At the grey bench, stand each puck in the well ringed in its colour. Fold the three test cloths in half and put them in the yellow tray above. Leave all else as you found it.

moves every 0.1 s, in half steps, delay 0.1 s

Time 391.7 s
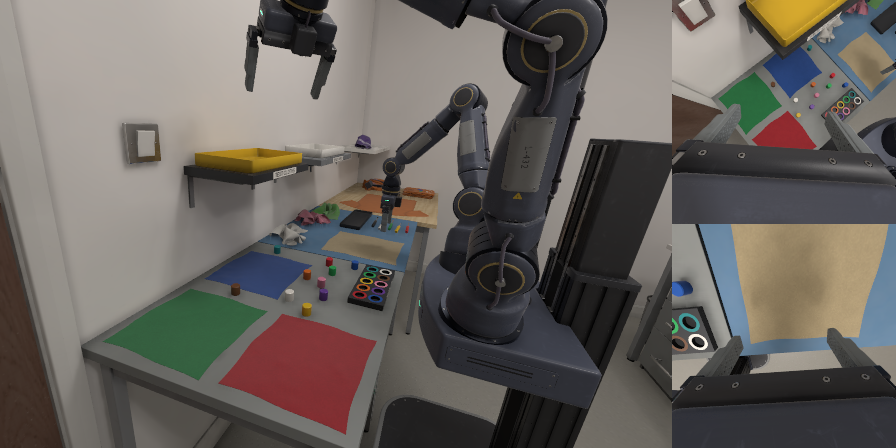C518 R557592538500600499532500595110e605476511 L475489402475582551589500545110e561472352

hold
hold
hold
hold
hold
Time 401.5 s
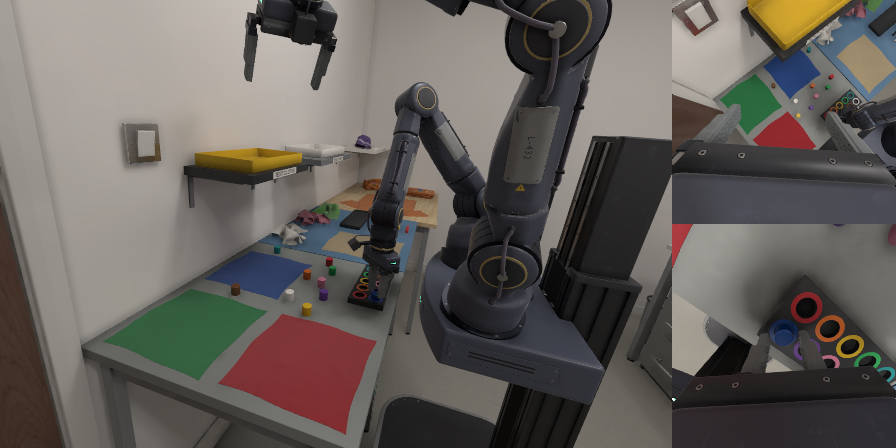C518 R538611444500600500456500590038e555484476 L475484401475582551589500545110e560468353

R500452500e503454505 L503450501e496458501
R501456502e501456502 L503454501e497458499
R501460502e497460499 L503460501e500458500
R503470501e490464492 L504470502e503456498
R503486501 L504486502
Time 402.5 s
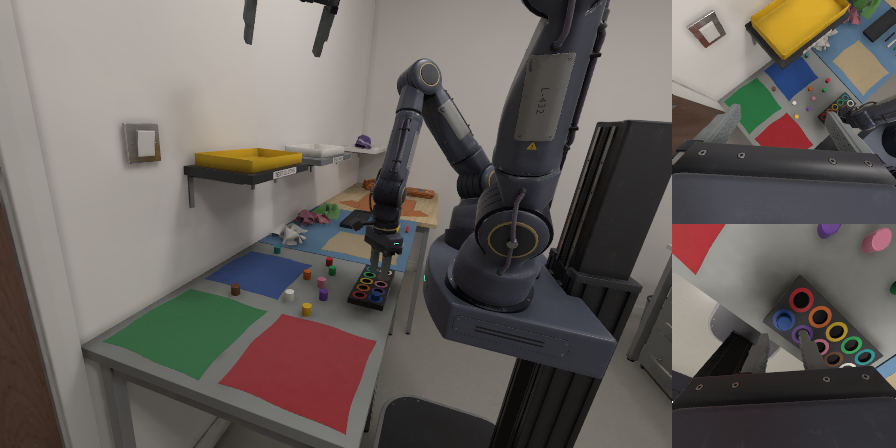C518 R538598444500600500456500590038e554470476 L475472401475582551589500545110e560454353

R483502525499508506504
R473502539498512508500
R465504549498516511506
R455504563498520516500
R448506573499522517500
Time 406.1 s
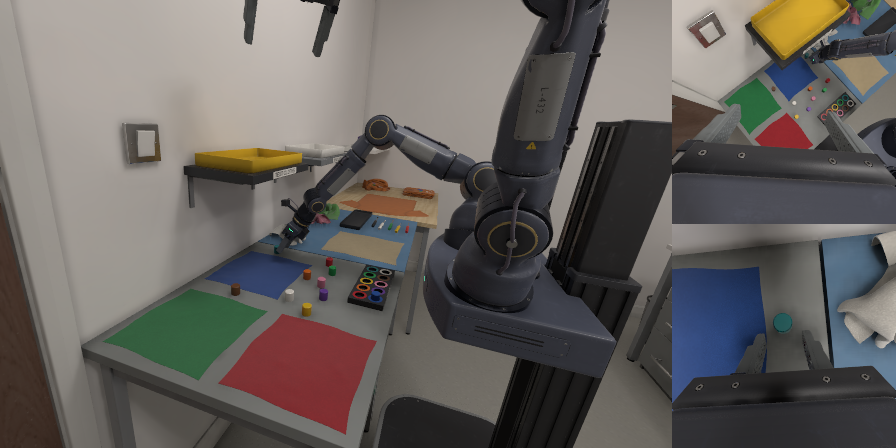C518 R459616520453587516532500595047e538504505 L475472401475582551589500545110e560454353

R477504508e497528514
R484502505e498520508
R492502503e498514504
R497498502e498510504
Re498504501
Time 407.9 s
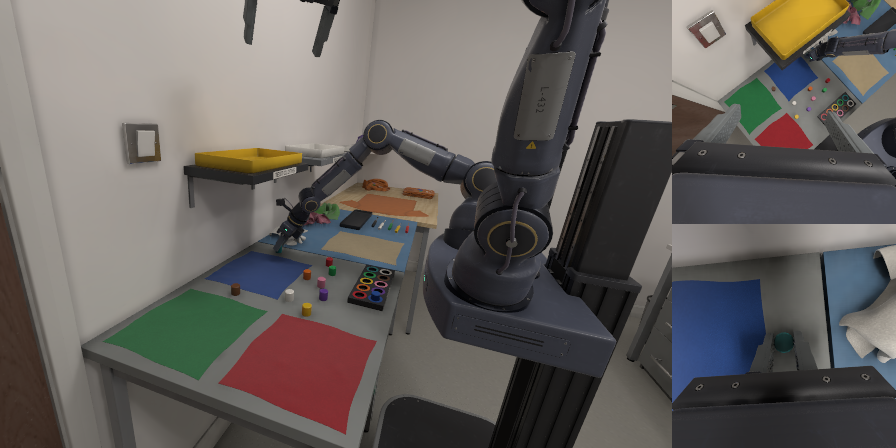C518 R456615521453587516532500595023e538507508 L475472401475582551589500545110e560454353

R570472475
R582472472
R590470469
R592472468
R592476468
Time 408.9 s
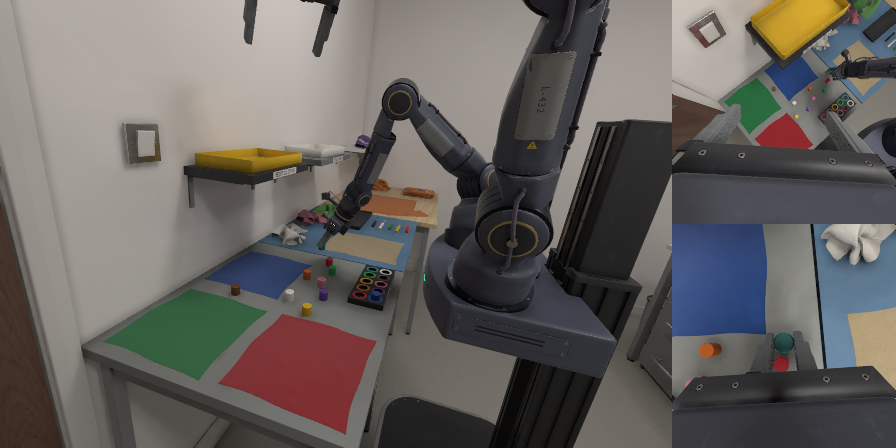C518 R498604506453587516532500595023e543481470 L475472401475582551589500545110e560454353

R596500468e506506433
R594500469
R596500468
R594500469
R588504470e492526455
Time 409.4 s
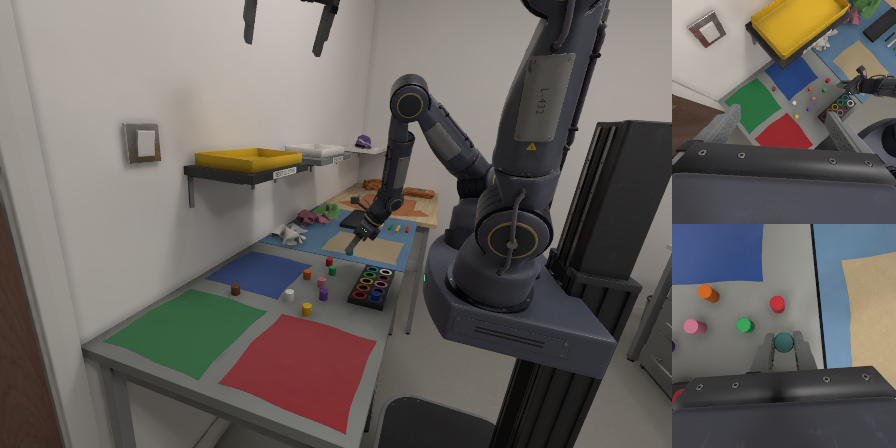C518 R522604498453587516532500595023e545482455 L475472401475582551589500545110e560454353

R579510474
R557518481
R532520491
R515514497
hold
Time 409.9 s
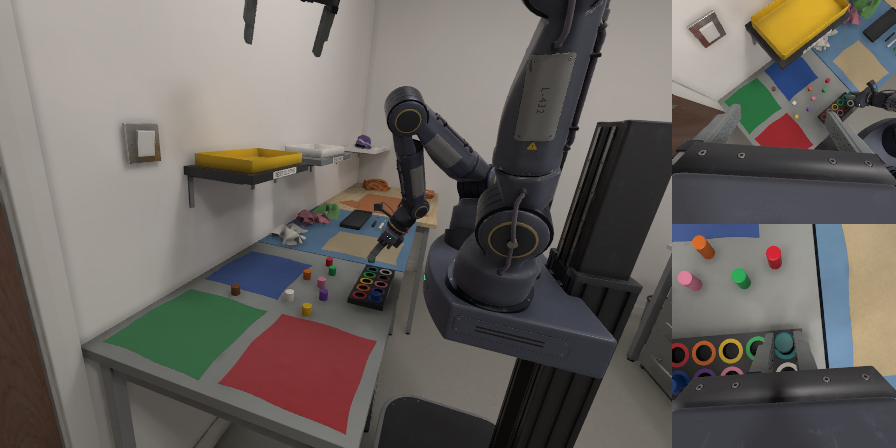C518 R539607492453587516532500595023e541491447 L475472401475582551589500545110e560454353

hold
hold
R500500500500496500500
R500500500500490500500
R503502501500484500500
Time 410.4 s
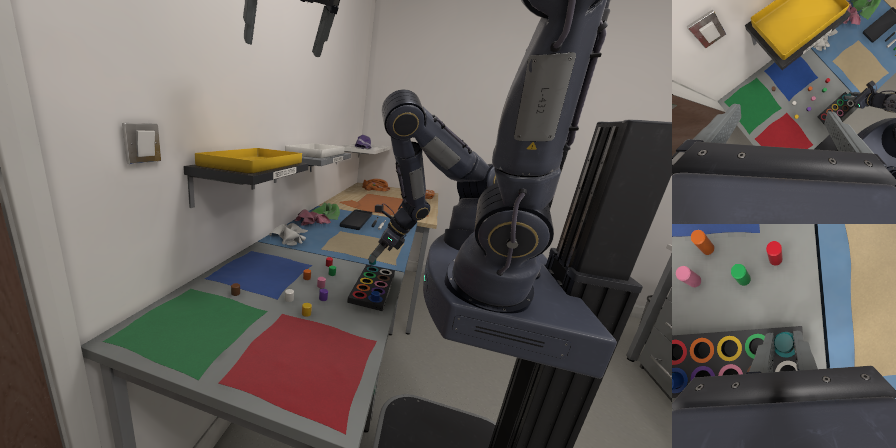C518 R539607492453587515530500595023e540492447 L475472401475582551589500545110e560454353

R503502501500480500500
R502502499500476500500e487520513
R502504499501472502500
R503504498500468500500
R503504501500466500500
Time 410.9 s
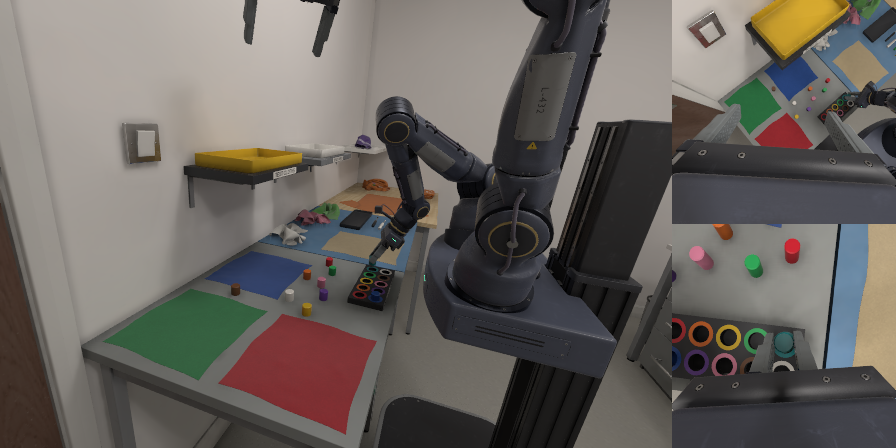C518 R540608491451587505510499600023e537496450 L475472401475582551589500545110e560454353

R503504501498466501500
R504504499498466501500e484524523
R504504499500466500500
R503504498500466500500
R502504499500470500500
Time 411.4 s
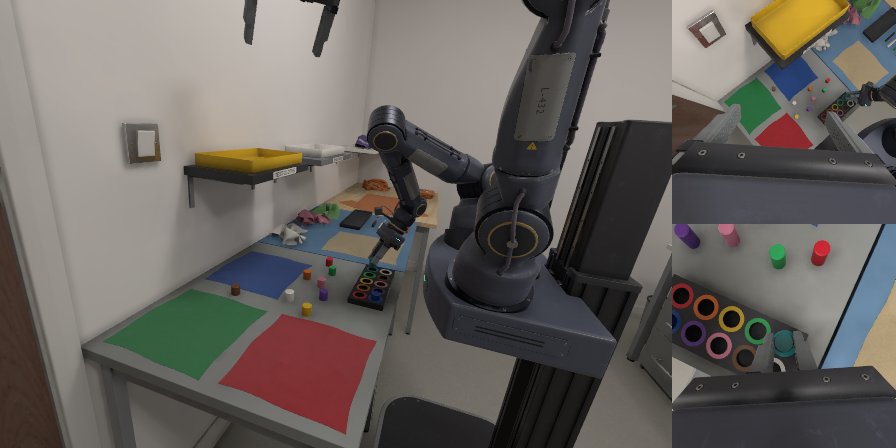C518 R540609491451587491482500598023e533501457 L475472401475582551589500545110e560454353

R503504501500472500500
R504504499500478500500
R504502499498482501500e493514507
R503500501500488500500
R503500501501492502500
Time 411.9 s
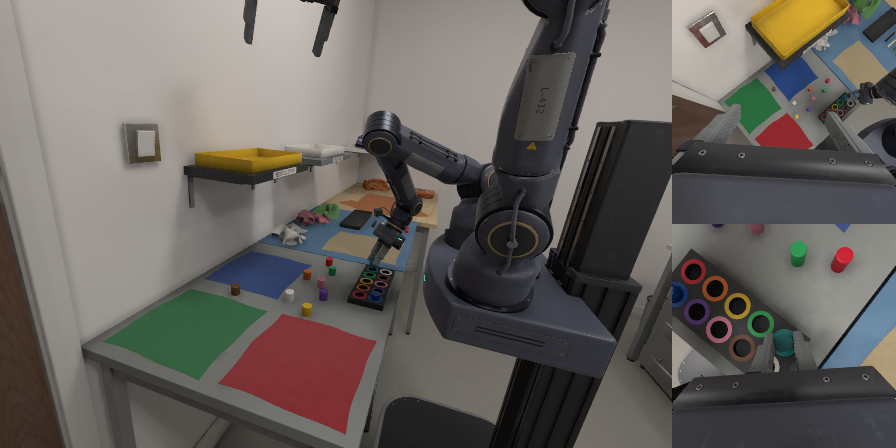C518 R540610491455587480460500592023e531504461 L475472401475582551589500545110e560454353

hold
R503500501500498500500
hold
hold
R500502500
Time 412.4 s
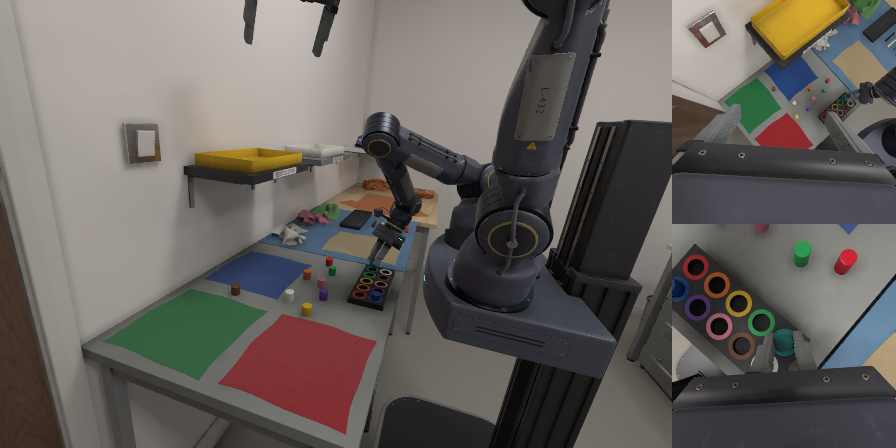C518 R540611491455587478456500590023e531505461 L475472401475582551589500545110e560454353

R502504499
R503508501498500501500
R503510501
R502512499
R502512499
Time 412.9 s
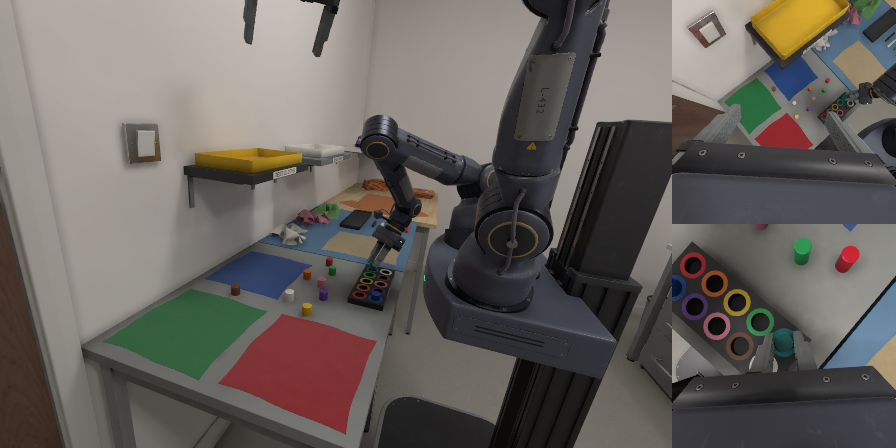C518 R540613491455586478456500590023e530507462 L475472401475582551589500545110e560454353

R503510501
R501508502
hold
R500502500
R502502499
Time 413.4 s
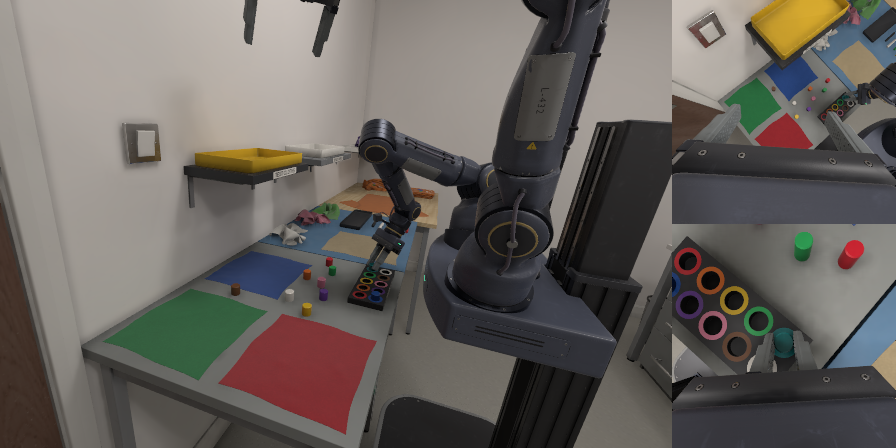C518 R540615491455586478456500590023e529509463 L475472401475582551589500545110e560454353

hold
hold
hold
hold
R503500501500500500513
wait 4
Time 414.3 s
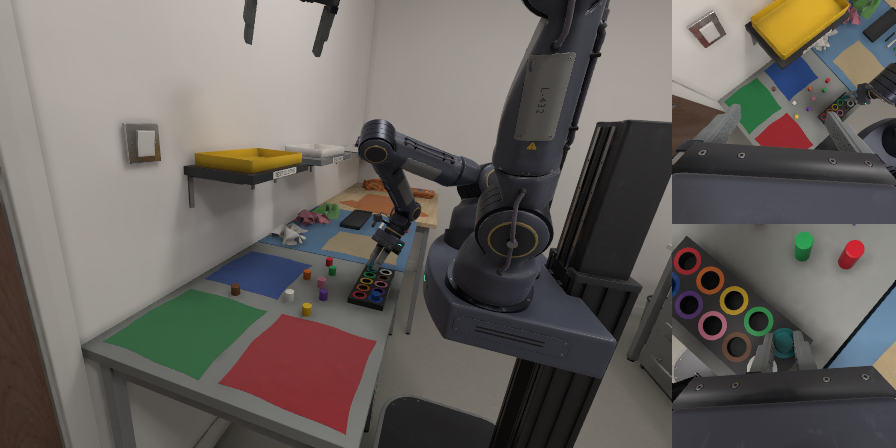C518 R540615491455586478456500590030e529510463 L475472401475582551589500545110e560454353

hold
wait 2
R502484499
R500468500e511472483
R493454497
R482448491
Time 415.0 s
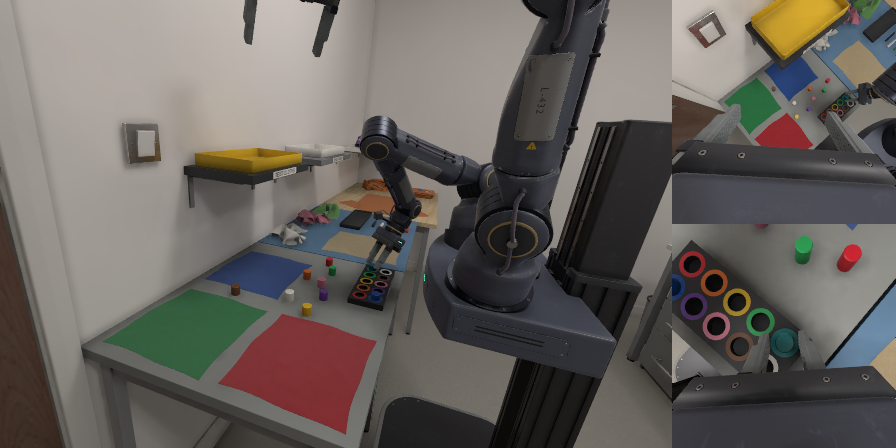C518 R540612491455586478456500590036e530507462 L475472401475582551589500545110e560454353

R455456479
R430472470500500500503e539450436
R414488464e533470435
R409496460500500500505e527482444
R410500459e522490457
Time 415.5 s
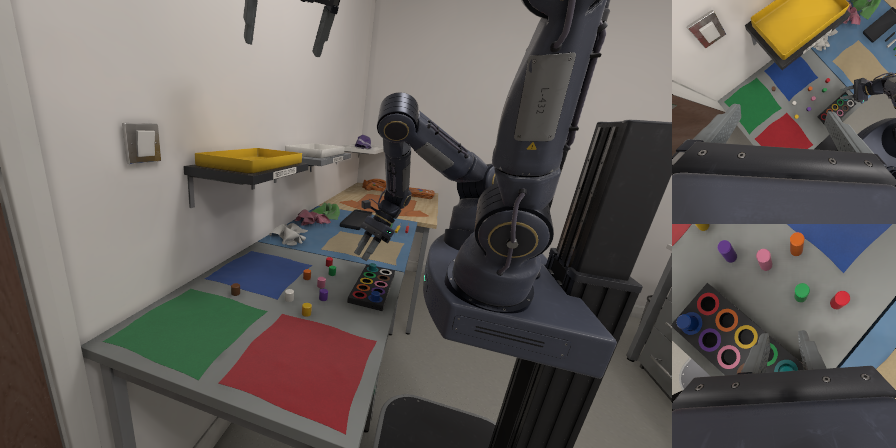C518 R527603485455587478456500590036e539494449 L475472401474582551589500545110e560454353

R409500460e517494465
R409500460e514498474
R410500461500500500504e507504478
R409500460e505508482
R410500461e500512486
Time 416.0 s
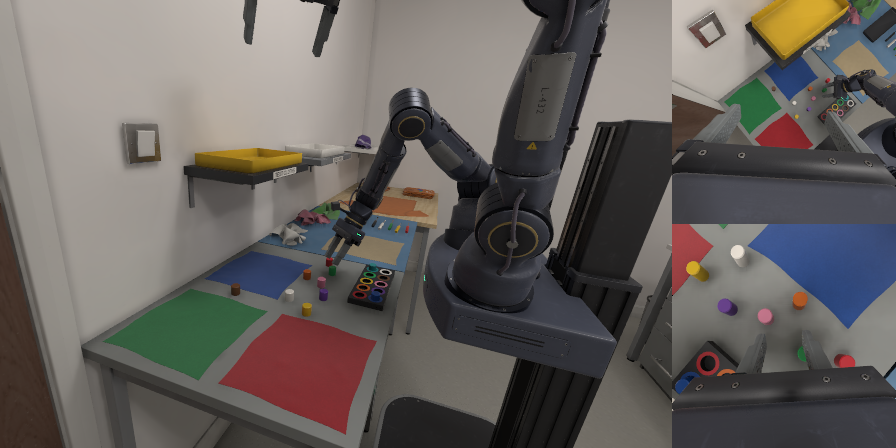C518 R502604474455587478456500590045e543492440 L475472401474582551589500545110e560454353

R409502460e495518489
R411502460e492522491
R411506460e487530494
R410510459e484538494
R411514460e479548494
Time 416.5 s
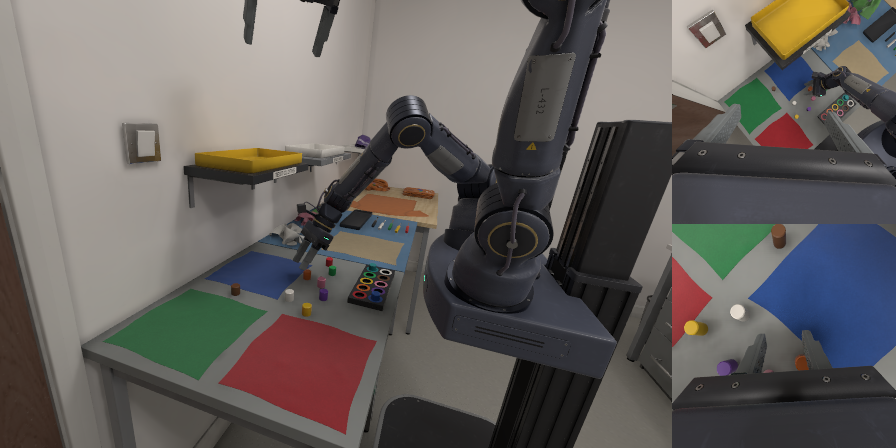C518 R478605464456587478456500590045e542497437 L475472401474582551589500545110e560454353

R414520461
R422524465
R430526467
R445524474
R457520478
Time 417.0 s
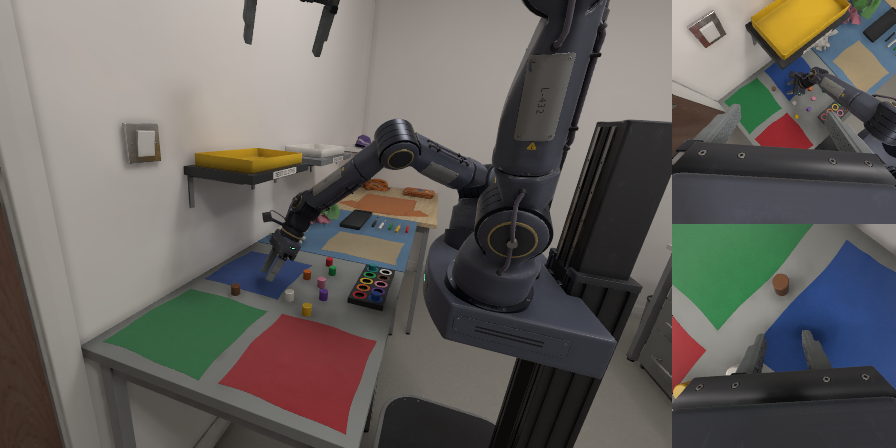C518 R456611453456587478456500590045e536511437 L475472401474582551589500545110e560454353

R471514488
R483508492
R493502497
hold
hold
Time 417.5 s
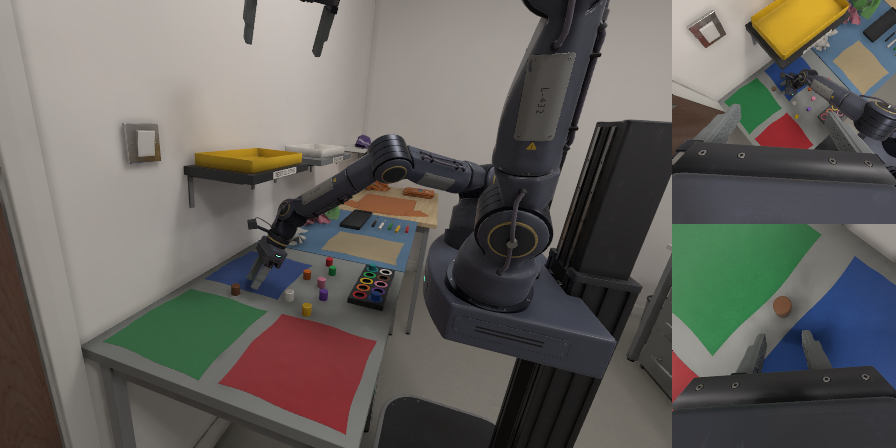C518 R449615450455587478456500590045e534518438 L475472401475582551589500545110e560454353

R501498502
hold
R496500498
R489502495
R483502492
R477504491
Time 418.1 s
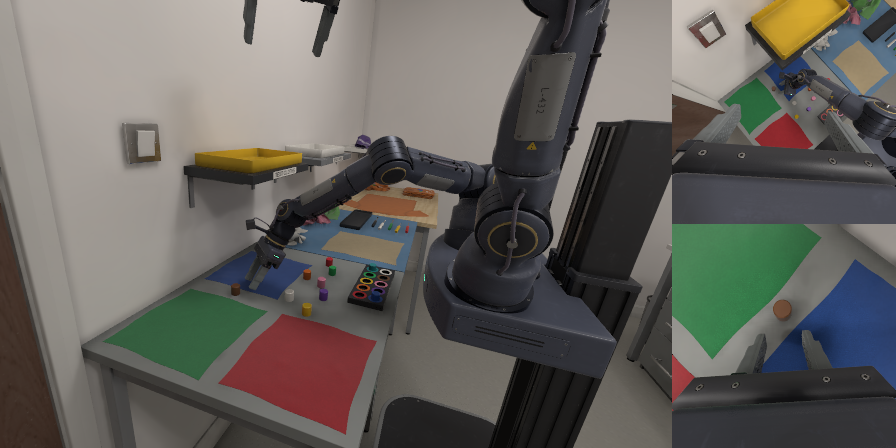C518 R447615449455587478456500590045e534519438 L475472401475582551589500545110e560454353

R473504489
R471504485501498502500
R474504486
R479504490
R487502494
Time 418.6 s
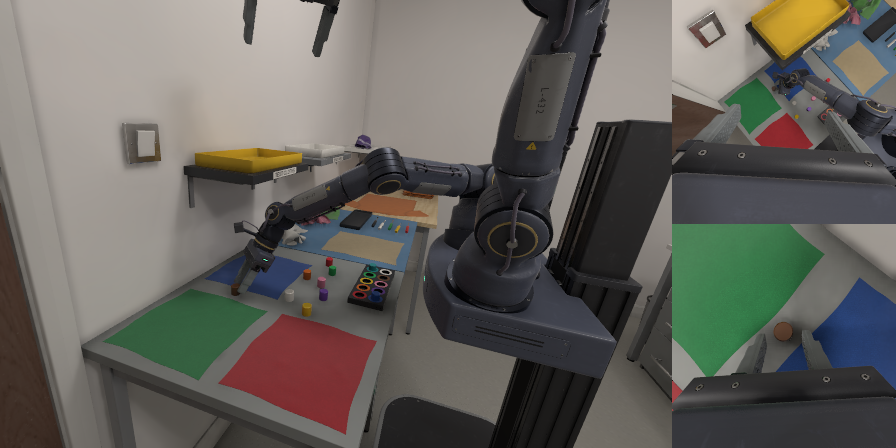C518 R440616446455587478455500589045e532526440 L475472401475582551589500545110e560454353

R491500497
hold
hold
hold
R503498501500500500473
hold
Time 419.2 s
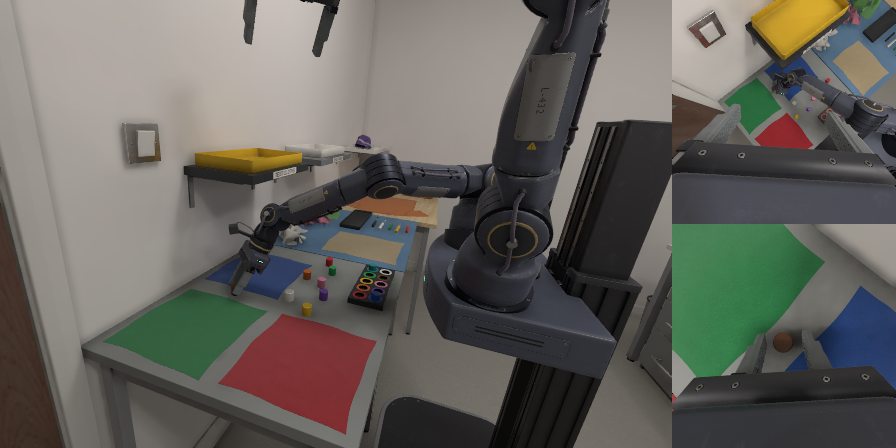C518 R438617445455587478455500589045e531529441 L475472401475582551589500545110e560454353

hold
hold
hold
hold
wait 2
R511488505498502501500
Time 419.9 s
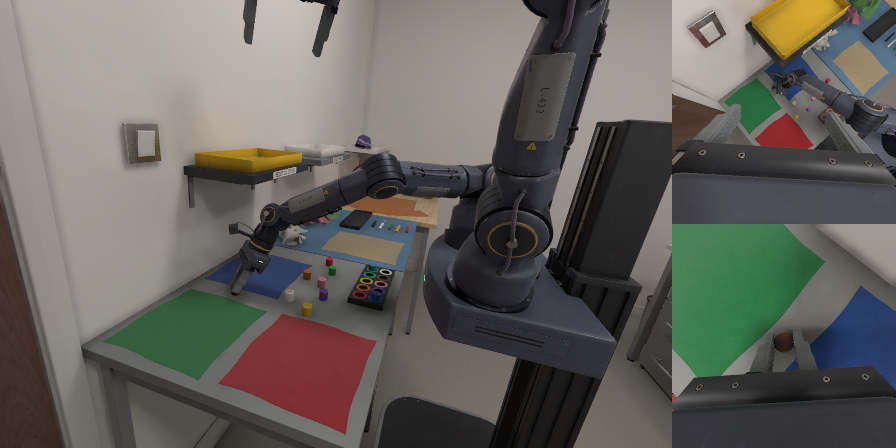C518 R438617445455587478455500589023e531529441 L475472401475582551589500545110e560454353

R523478509
R539472515
R555474521500498500500
R569470529500496500500
R581468532500494500500e522430490
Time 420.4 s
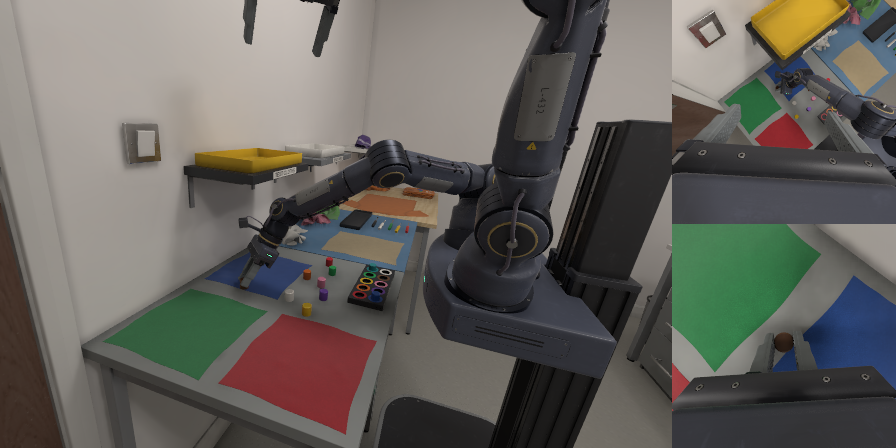C518 R445612448454586478456500590023e534519438 L475472401475582551589500545110e560454353

R591466536
R594470536499494498500
R597474534501492497500
R600482532501490497500e521448506
R601488529500486500500e518460505
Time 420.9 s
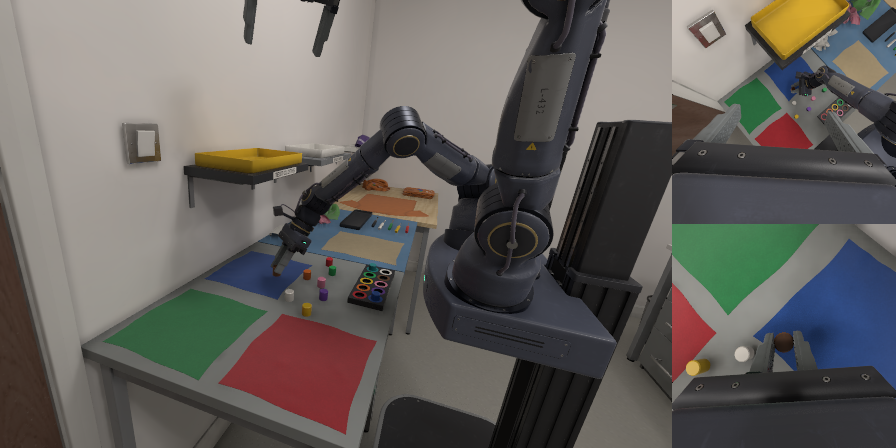C518 R467605456456586475451500587023e540501437 L475472401475582551589500545110e560454353

R601494526500482500500e512468511
R603498525500482500500e509474513
R603500525500482500500e506478513
R600500525500482500500e503486515
R600500525500482500500e501488516
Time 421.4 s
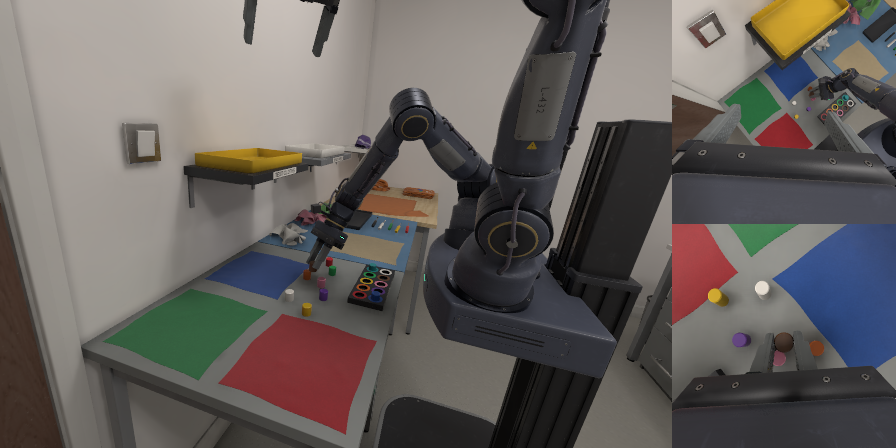C518 R493604463460586470439499579023e544492439 L475472401475582551589500545110e560454353

R603500525499482498500e496492519
R605500524499484498500e493496522
R603500525500484500500e489500524
R600502525500482500500e484506527
R602502524500482500500e480512535
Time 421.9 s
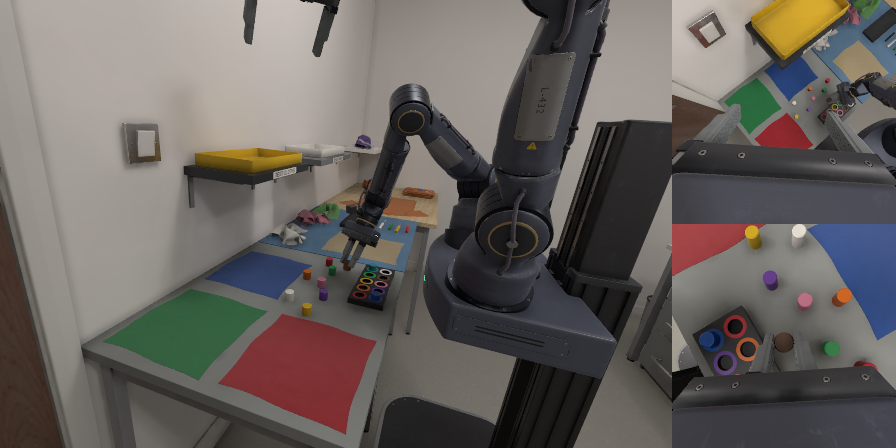C518 R520604469465586464428499569023e543490444 L475472401475582551589500545110e560454353

R600502525500482500500e476516540
R592504523500482500500e473522542
R580510519499484498500e472530540
R559522514499490498500
R540532510
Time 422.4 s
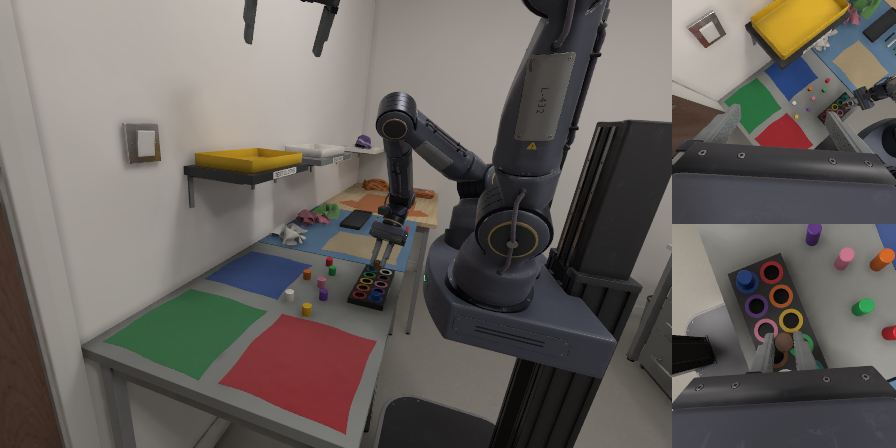C518 R543605475471586459418499557023e537494454 L475472401475582551589500545110e560454353

R518530505
R507524503
hold
R503504501
hold
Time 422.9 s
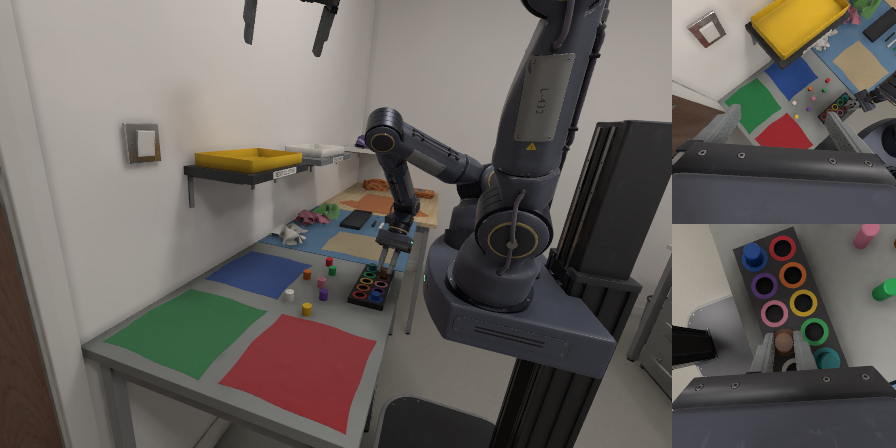C518 R548611476472586458417500556023e532503460 L475472401475582551589500545110e560454353

hold
R501502502
R501504502503500501500
R501508502
R503510501
R501512502
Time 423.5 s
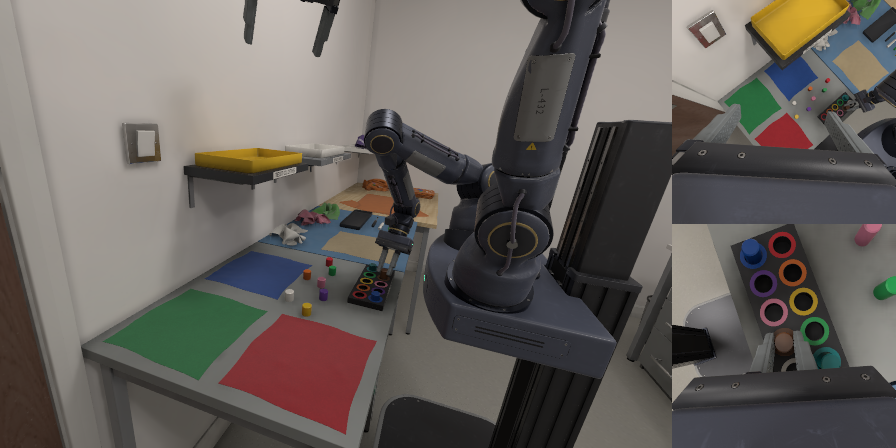C518 R548613476472587459417499556023e532503459 L475472401475582551589500545110e560454353

R503510501e493516497
R503508501500498500500
hold
R500502500
hold
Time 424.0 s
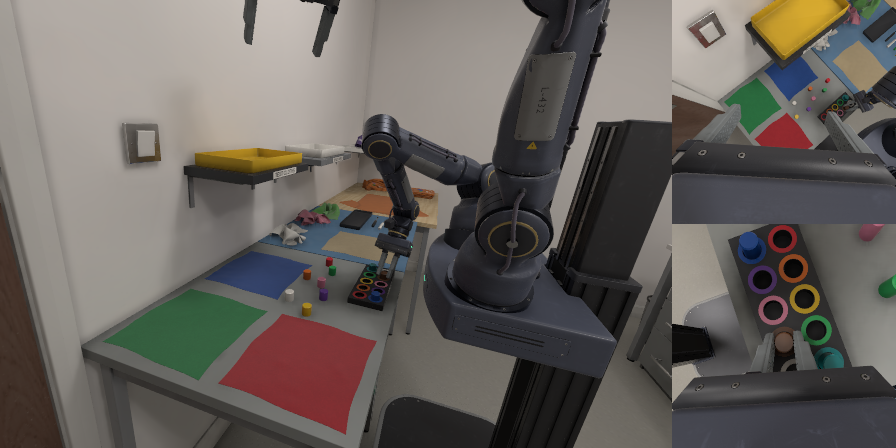C518 R548615476472587459417499555023e531507459 L475472401475582551589500545110e560454353

hold
hold
R503500501500500500513
hold
hold
hold
R501498502
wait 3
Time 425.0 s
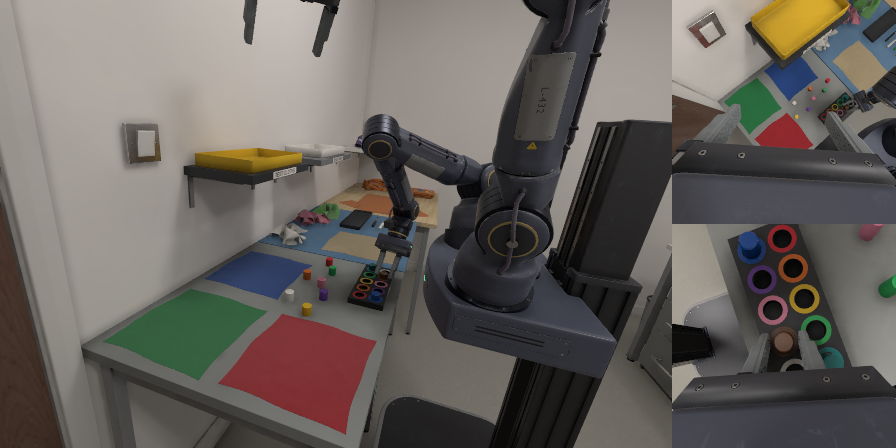C518 R548615476472587459417500555036e531507460 L475472401475582551589500545110e560454353

R502484499
R500468500
R493456500
R485452503501502497500e529444476
R474462505504508492500e535450458
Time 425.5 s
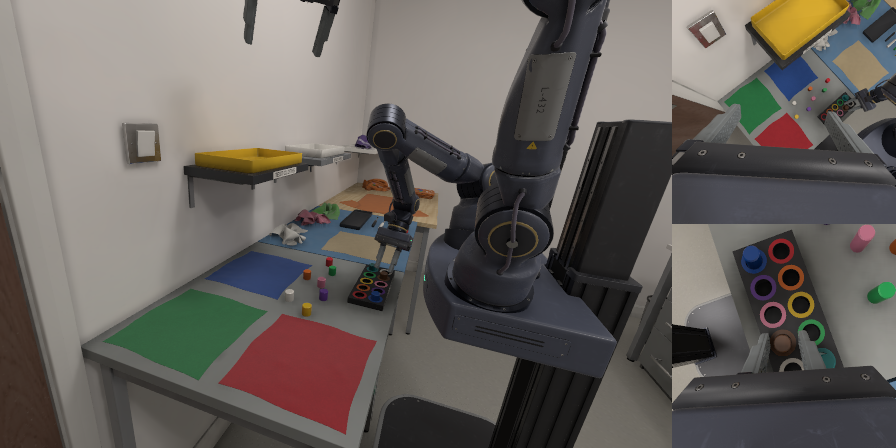C518 R547608476472587459417500555036e533500458 L475472401475582551589500545110e560454353

R465478509509514489505e533464449
R453492512513520487500e531474441
R444498513515524483509e531482441
R438500515516526480500e528492441
R432500516518526481500
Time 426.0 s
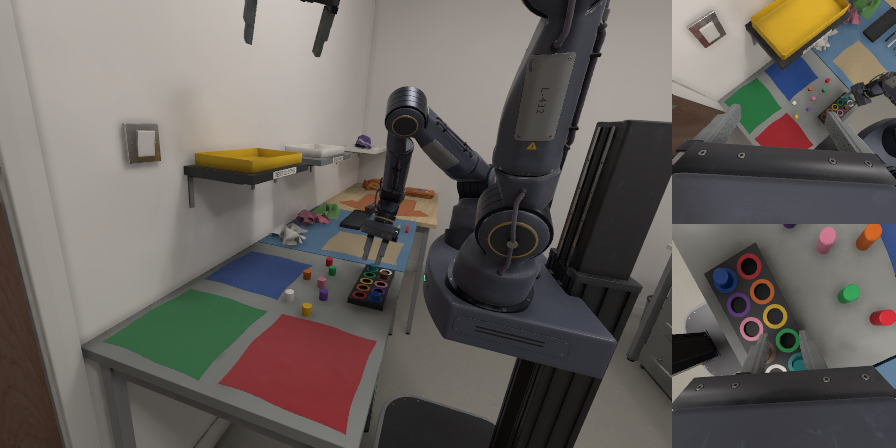C518 R535604479478593472427503568045e542491445 L475472401475582551589500545110e560454353

R430502518518526481500
R432502516517526482500e506526458
R434502517518526481500e500540460
R441504515518526481500e495548463
R451506513517526482500e493550468
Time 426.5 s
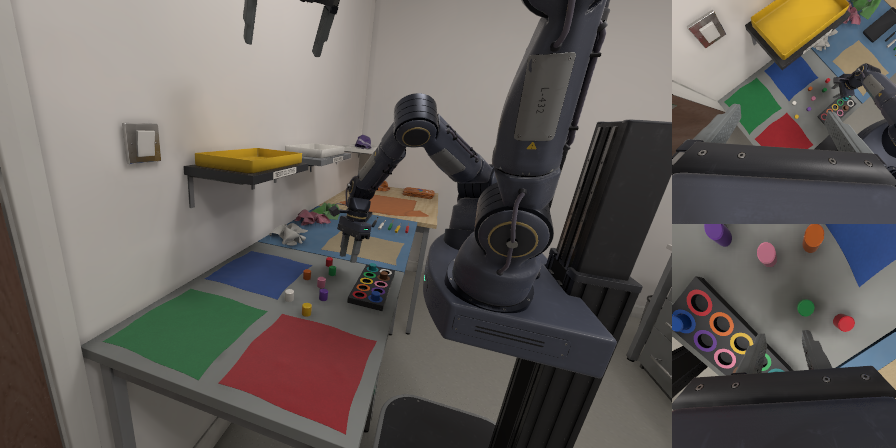C518 R517605483491599491444502583045e545495433 L475472401475582551589500545110e560454353

R459512510513524484500e488552479
R467528508508514490500e482550495
R473544506
R486548504
R495542503
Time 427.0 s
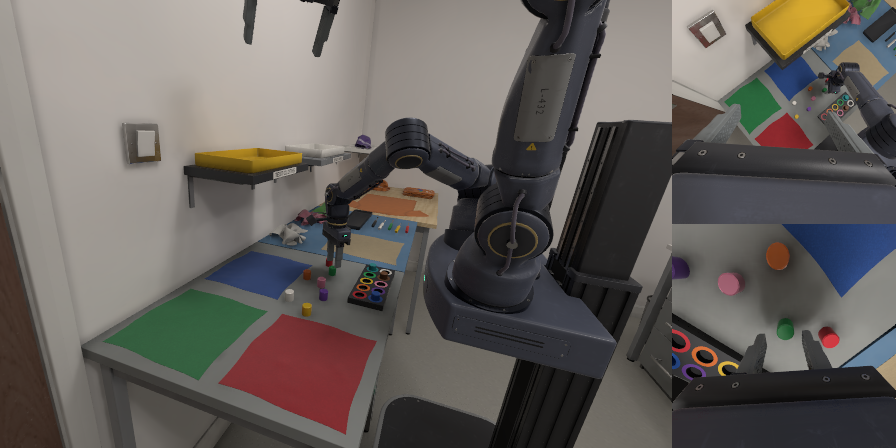C518 R507612485501600500456500590045e541508429 L475472401474582551589500545110e560454353

R503530501
R503518501
R503508501
hold
hold
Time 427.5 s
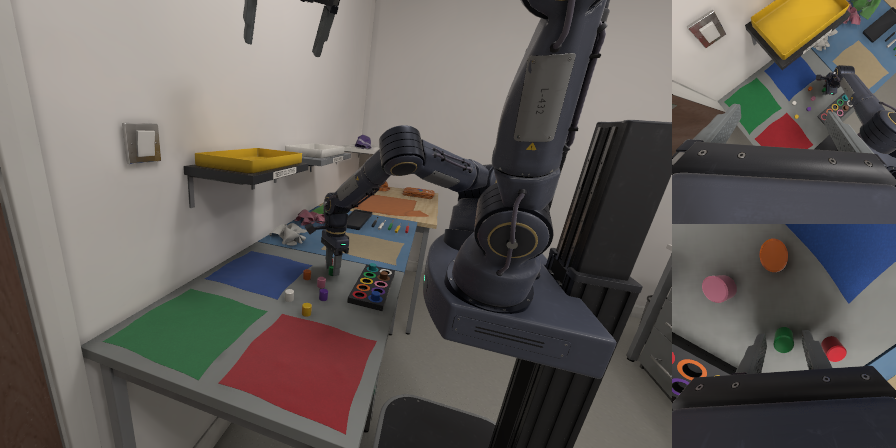C518 R507618485500600500456500590045e539512431 L475472401475582551589500545110e560454353

R500500500500500500473
hold
hold
R504498502
hold
hold
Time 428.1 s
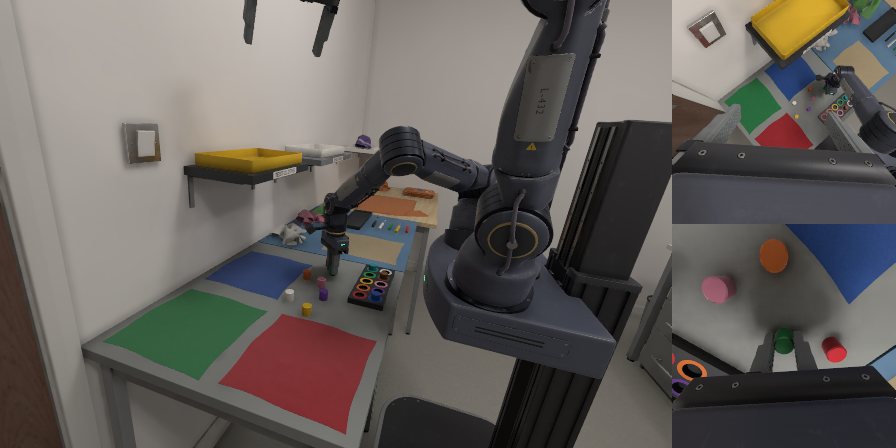C518 R507618485500600500456500590024e539513431 L475472401475582551589500545110e560454353

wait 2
R502484499
R503468501
R504450499
R513444501
R541448497
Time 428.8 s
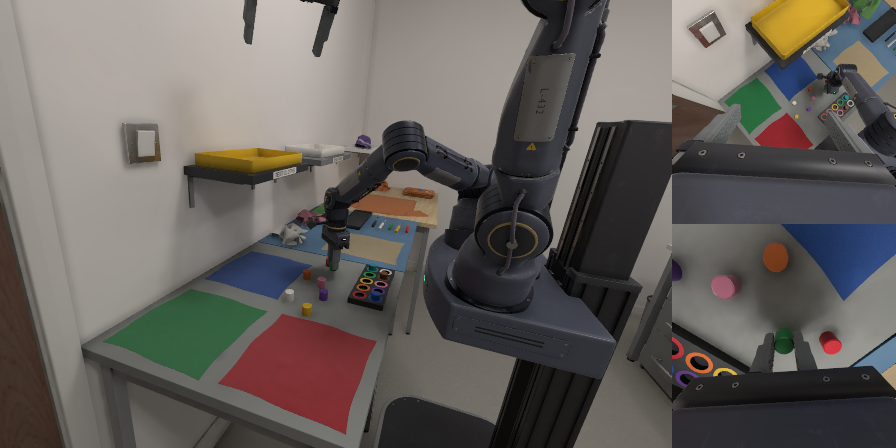C518 R507612485500600500456500590024e541509430 L475472401475582551589500545110e560454353

R571462491e534460475
R592480487e536466471
R597494486e531472477
R594504486500500500500e527478482
R583510488e518486488
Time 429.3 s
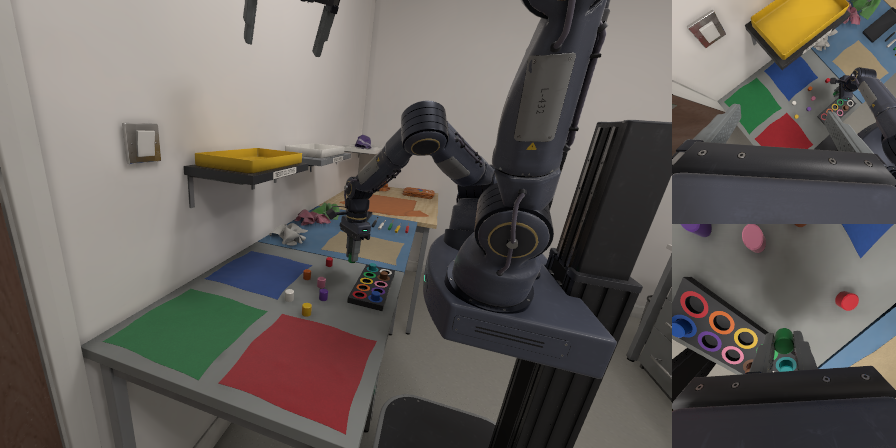C518 R522604483500600500456500590024e549499425 L475472401475582551589500545110e560454353

R559522492e502502496
R537532497e488516501
R517532501e485522503
R506522501
R503512501
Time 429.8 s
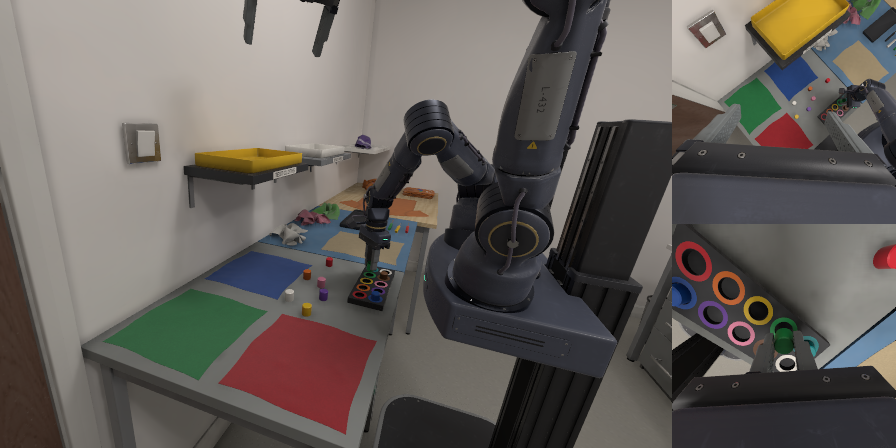C518 R538610481500600500456500590024e549499423 L475472401475582551589500545110e560454353

hold
hold
hold
R500502500
R500506500498500501500
R500510500
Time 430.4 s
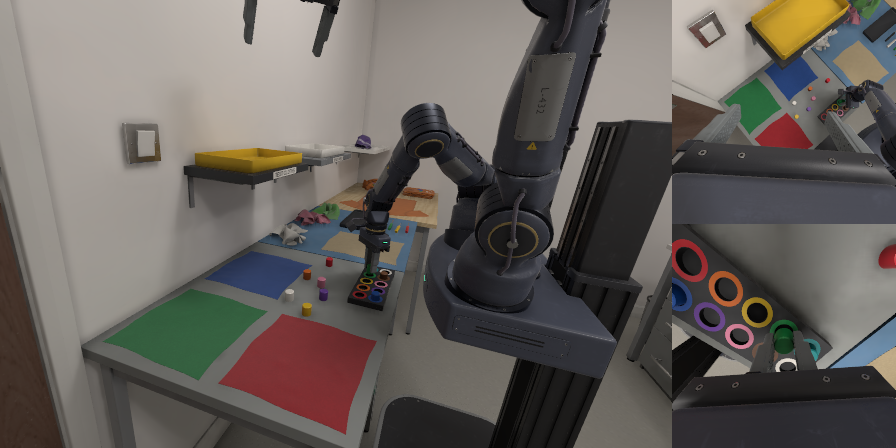C518 R538612480500600500456500590024e549501424 L475472401475582551589500545110e560454353

R500512500
R501512502
R503512501
R503508501
R503506501
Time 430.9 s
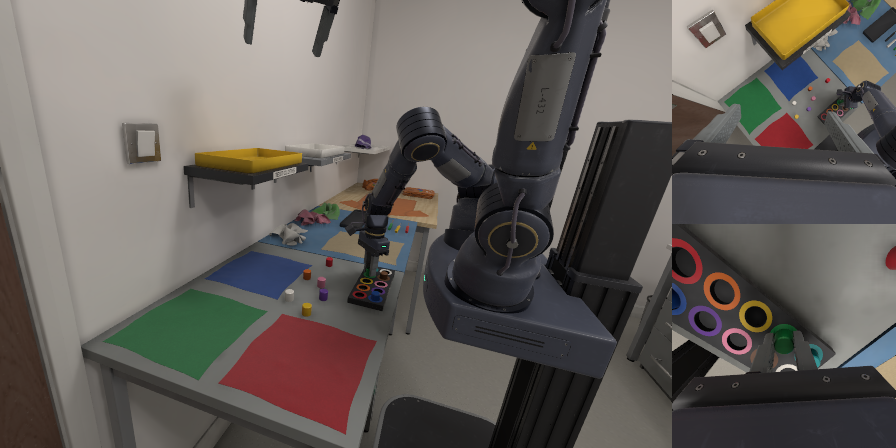C518 R537615480500600499456500590024e547503425 L475472401475582551589500545110e560454353

hold
hold
hold
R501498502500500500513
hold
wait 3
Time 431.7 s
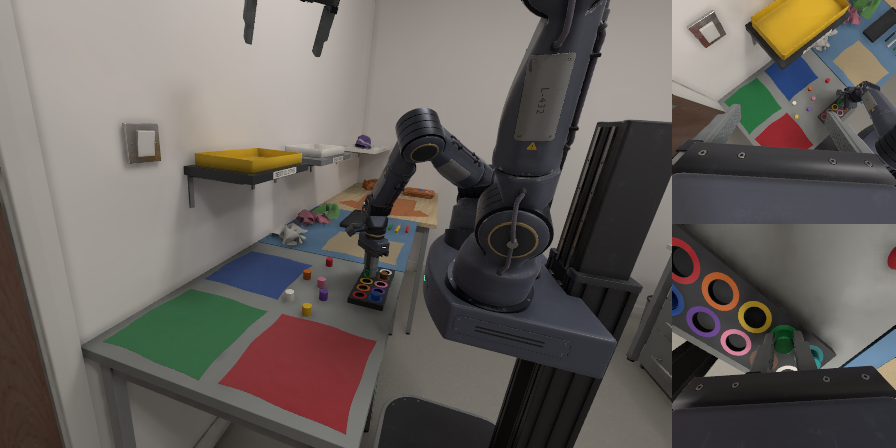C518 R537616480500600500456500590024e546503425 L475472401475582551589500545110e560454353

hold
hold
hold
R503486501
R503472501
R498458504e517474493
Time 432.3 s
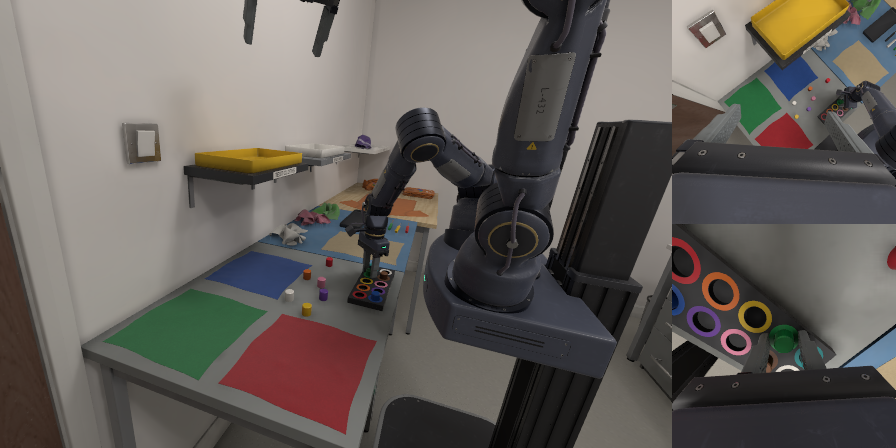C518 R537615480500600500456500590037e547502425 L475472401475582551589500545110e560454353

R489452509e517474496
R468460521e502484511
R448472534500500500505e485496524
R434486546e469512533
R426494551500500500509e462522540
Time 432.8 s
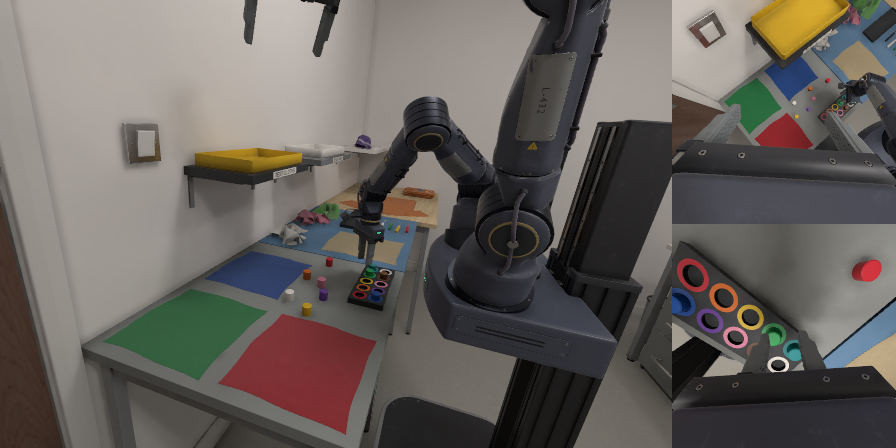C518 R531605484500600500456500590037e548497426 L475472401474582551589500545110e560454353

R423500554e459528544
R424502552
R428506550
R436516545
R455532530
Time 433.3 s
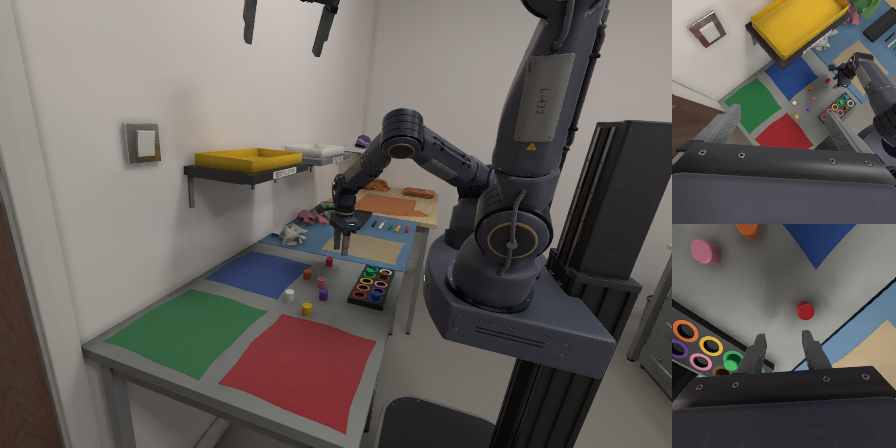C518 R511605497500600499456501590046e538504438 L475472401474582551589500545110e560454353

R473546518
R490546507
R498540504
R503528501
R503518501
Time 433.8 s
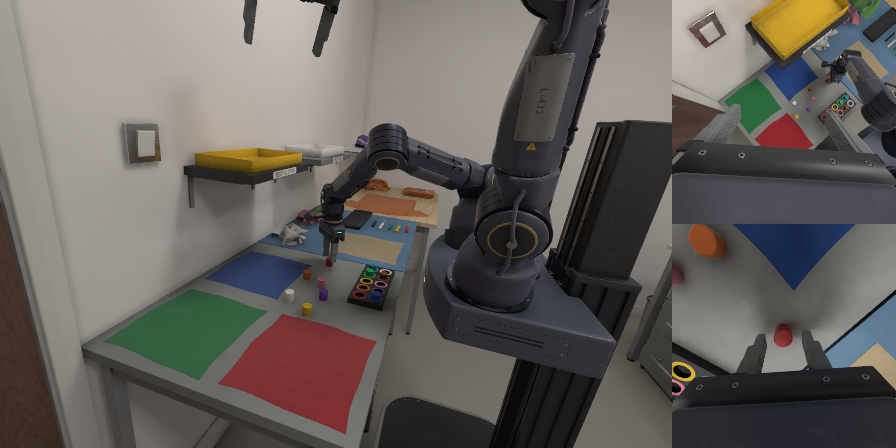C518 R504615502500600499456501590046e533512444 L475472401475582551589500545110e560454353

hold
hold
hold
R501500502500500500473
hold
hold
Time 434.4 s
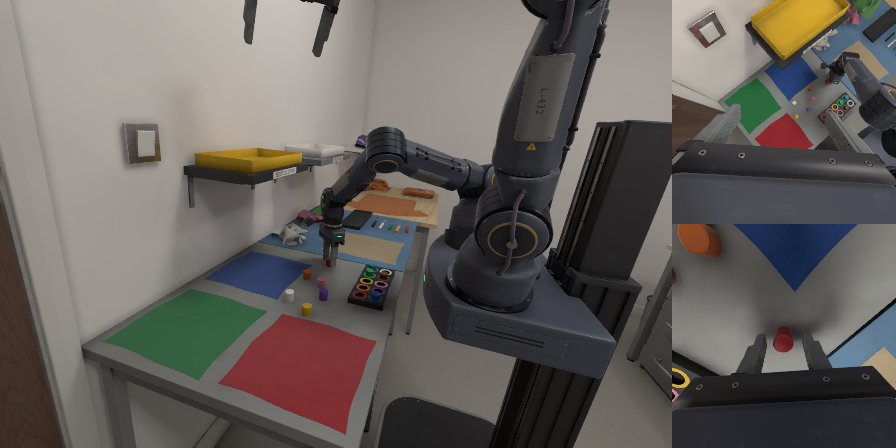C518 R504618502500600500456500590046e532514445 L475472401475582551589500545110e560454353

R502498499
hold
hold
hold
hold
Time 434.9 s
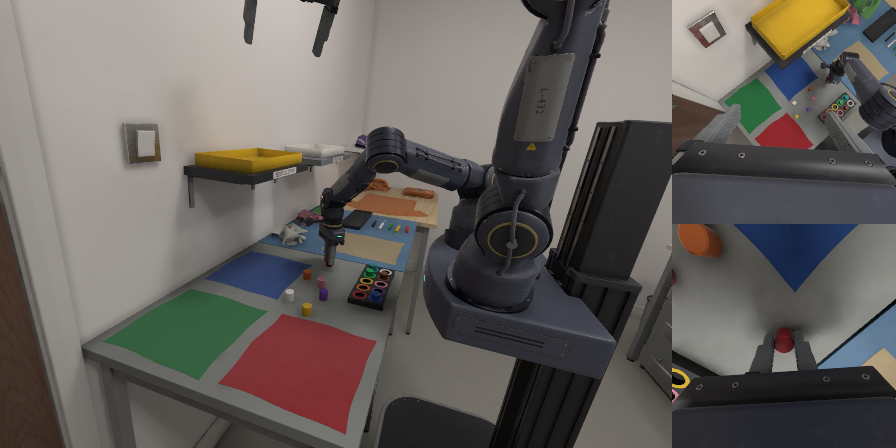C518 R504618502500600500456500590024e532514445 L475472401475582551589500545110e560454353

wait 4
R503486501
R503470501
R503452498501500502500
R506444494e516474477
R515448468e526472459
